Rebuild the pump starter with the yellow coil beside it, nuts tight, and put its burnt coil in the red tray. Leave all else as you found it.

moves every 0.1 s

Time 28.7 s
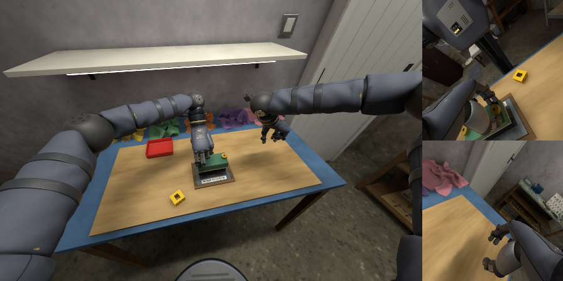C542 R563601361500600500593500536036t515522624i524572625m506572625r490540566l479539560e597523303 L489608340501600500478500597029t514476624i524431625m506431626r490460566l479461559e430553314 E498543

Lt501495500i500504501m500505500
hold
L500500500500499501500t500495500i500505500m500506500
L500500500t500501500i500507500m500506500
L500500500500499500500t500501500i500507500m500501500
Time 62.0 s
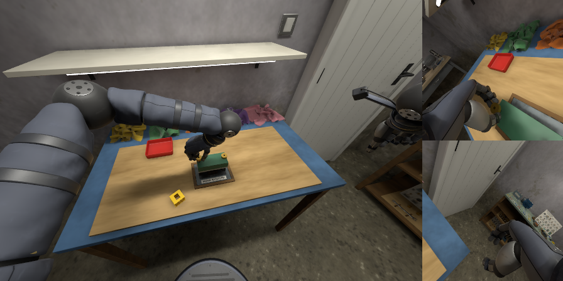C542 R628576327512599501586490550036t515522624i524572625m506572625r490540566l479539560e639545244 L489605340500600500595500468017t516469624i525436625m506437625r490457556l478458551e440534314 E498543

R474537508495479508500e500551507
R468531512497478507500e497547510
R462524515498477505500e494542516
R460519516499478504500e491537520
R460512517501479503500e490530520 Lt501485496i497510497
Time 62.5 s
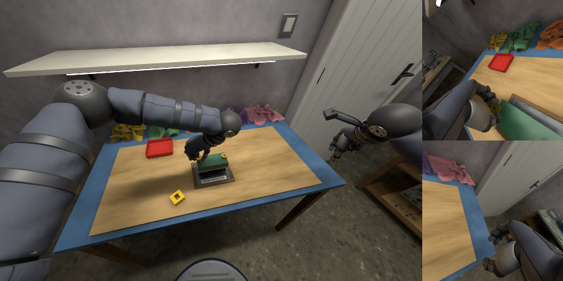C542 R608592334500600497556502583036t515522624i524572625m506572625r490540566l479539560e637569250 L489605340500600500595500468017t516469624i524436625m506437625r490457556l478458551e440534313 E498543

R463508515501481502500e490524519
R467505512502484501500e491519517
R472502510502487500500
R479501507502490500500
R487500505501493500500
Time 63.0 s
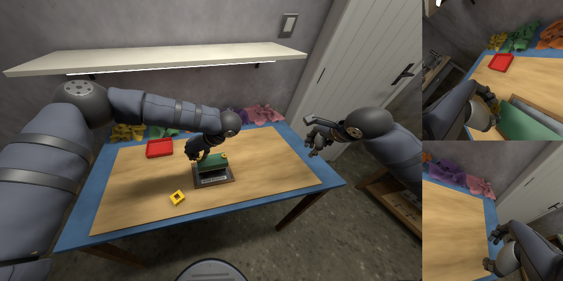C542 R593594340500600500533500594036t515522624i524572625m506572625r490540566l479539560e632579259 L489605340500600500595500468017t515469625i523437625m506437625r490457556l478458551e440534313 E498543

R493500502
Lt502483495
hold
Lt502482495i499510497m500506498
hold
L500497499m500507498
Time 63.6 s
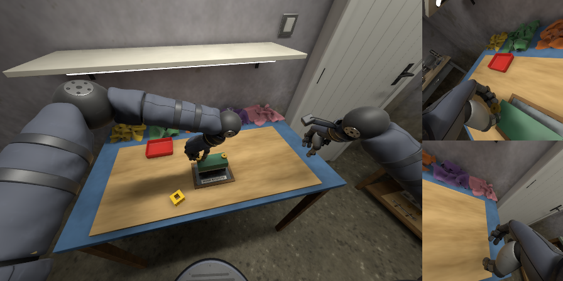C542 R592594340500600500531500595036t515522624i524572625m506572625r490540566l479539560e631580260 L489605340500600500595500468017t515469625i524436625m506437625r490457556l478458551e440534313 E498543

L500490499500501500500e500491498
R497500500500501500500 L502485494501506500500
R490500500501503500500 L506484485500515500500
R477502501500507500500 L510487476500525500500
R462503502500512501500e475518539 L512493469500533500500
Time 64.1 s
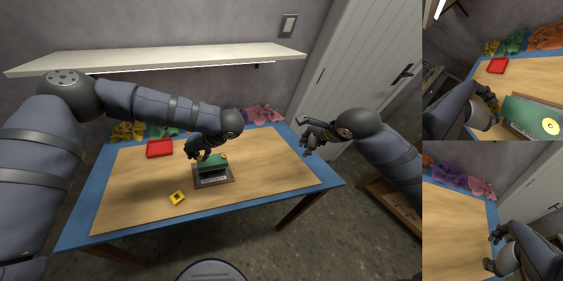C542 R587595341500600500536500593036t515522624i524572625m506572625r490540566l479539560e628583265 L492599334500600500586500449017t515469625i524436625m507437625r490457556l478458551e438528312 E498543

R455504503500515500500e473509545 L512501470500533500500
R458503503500514500500e476498541 L508509477500524500500t502480493i498512496m499509496
R462502503500512500500e485480536 L506513484499517500500t502479492i498513496
R464503502500511500500e489462535 L506517487499514500500
R464503502500512500500e489452535 L506524487500514500500t502483494i498511496m500507497
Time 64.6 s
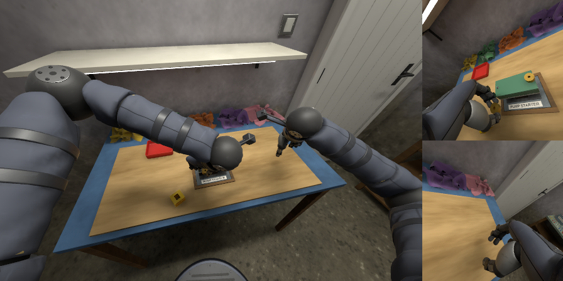C542 R565597342500600500558500582036t515522624i524572625m506572625r490540566l479539560e618577287 L497604322500600500556500417016t515468624i524437625m506437625r490457556l478458551e437528311 E498543

R463504502500513501500e482452535 L506530485500515500500t502486496i498510497m501506498
R460504502499513501500e472454536 L505534485500516500500
R453504502499515500500e458455540 L506538483500518499500t503484496
R447504503500518500500e445458540 L507540483500518499500t503481494i498511496m500507497e506529506
R444504503500519500500e438466536 L504534487500514500500t503479493m499508496e499535506
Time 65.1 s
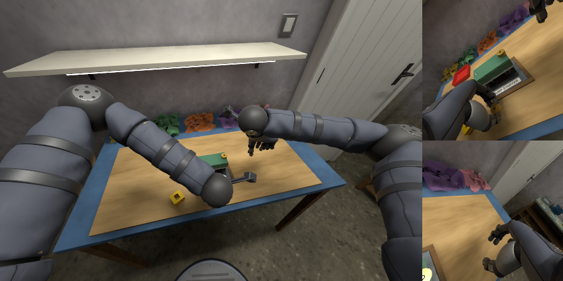C542 R541599343500600500578500563036t515522624i524572625m506572625r490540566l479539560e599552307 L500623314500600500528500404017t515469625i524437625m507437625r490457556l478458551e440538314 E498543

R444505503500519500500e435473528 L502525492500508500500t503478492i497512496m499509496e497535504
R448505503500518500500e437476520 L501516497e496527502
R456504502500515501500e445479512 L500509499t503482495i498511497m500506498e496516501
R470503501500510501500e462487506 L500503500t502485495i499510497m500505498
R484504500500505501500e480493502
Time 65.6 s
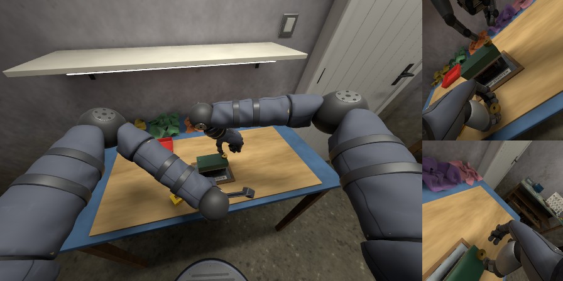C542 R517601345500600500593500537036t515522624i524572625m506572625r490540566l479539560e570541317 L501631312500600500521500402017t515469625i524436625m506437625r490457556l478458551e439550315 E498543

R494503500 Li498510497m500506498
hold
R500499500500500500500 Lt502485496
hold
hold
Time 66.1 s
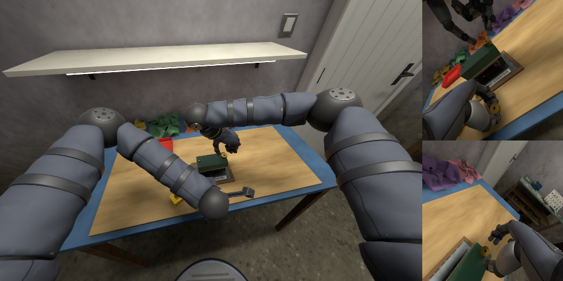C542 R515602345500600500593500536036t515522624i524572625m506572625r490540566l479539560e567540317 L501631312500600500521500402017t515469625i524437625m506437625r490457556l478458551e439550315 E498543

R500504501
R499509502e497497500
R499512501e496496500
R500512500e497498500
R500510500
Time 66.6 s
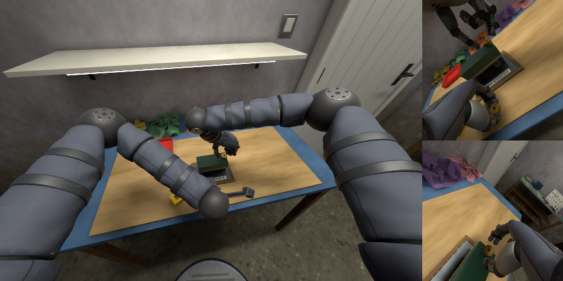C542 R515606345500600500593500536036t515522624i524572625m506572625r490540566l479539560e566539317 L501631312500600500521500402017t515469625i524437625m506437625r490457556l478458551e439550315 E498543

R500507500
R500506500
R500505500
R500503500
hold
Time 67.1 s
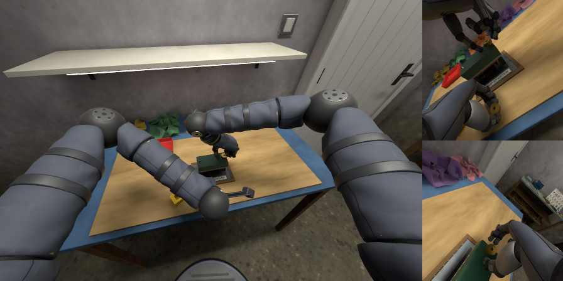C542 R515609346499600500593501536036t515522624i524572625m506572625r490540566l479539560e565540318 L501631312500600500521500402017t515469625i524437625m506437625r490457556l478458551e439550316 E498543

hold
R500500499t500503500i500496500m500496500e500495499
R501497498e498492499
R500497499500499499500t500504500i500496500m500496500e497491499
Ri500496500m500496500e498490499
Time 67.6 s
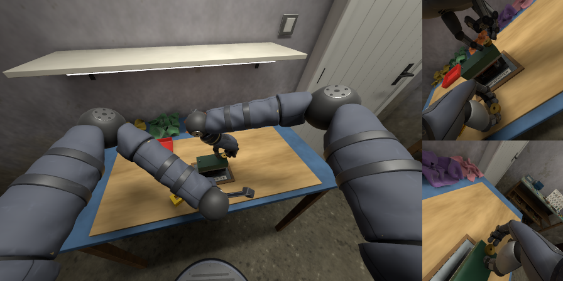C542 R515608345500600500593500537028t515525624i524568625m506568625r490540566l479539560e565538317 L501631312500600500521500402017t515469625i524437625m506437625r490457556l478458551e439550315 E498543

R500499500500499500500t500503500i500496500m500496500
R500499500i500496500m500496500
R500500500500499500500t500503500i500496500m500496500
R500500500500498500500t500503500i500495500m500496500
R500500500500492500500t500503500i500501500m500501500
